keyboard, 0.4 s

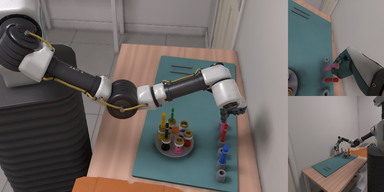R 294 844 775, 0 100 0, 60 0 80, 5, tips 15 30 124, 16 57 125, 6 43 71, -10 40 63, -21 39 56. Base. Camera 970, 0 69 72, 100 0 0

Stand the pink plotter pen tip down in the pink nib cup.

> a1 r44 x5 thumb 0 1 0 index 1 -2 -1 middle 0 0 -3 ring 0 0 -3 little 0 0 -2
